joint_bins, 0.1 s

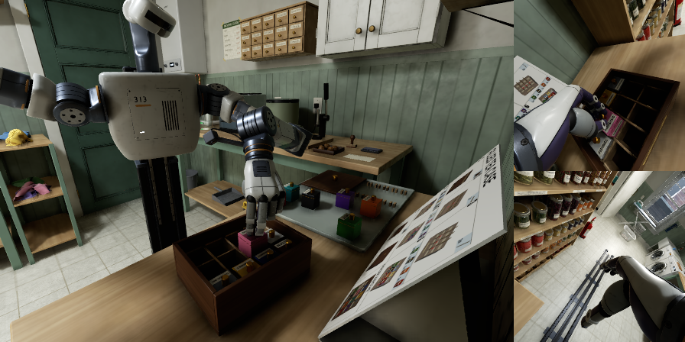R joints 146 65 -117 115 -97 114 -79, 444 -392 355, 0 0 -100, 42 -91 0, 96, tips 15 -12 123, 21 106 124, 4 106 125, -13 107 122, -28 104 102. L joints 61 34 -59 103 48 -75 38, 597 81 109, 0 -6 -100, -93 37 -2, 5, tips 15 -36 124, 24 -56 126, 7 -57 125, -10 -41 59, -22 -40 54. Torso joints 661. Base. Camera 970 -127 376, -82 48 -32, 51 86 -1

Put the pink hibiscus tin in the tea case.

128 128 128 128 128 128 128 255 128 128 128 128 128 128 128 128 128 128 128 128 128 128 128 127 128 126 127 126 131 129 0 128 128 128 128 128 128 128 128 128 128 128 128 128 128 128 128 128 128 128
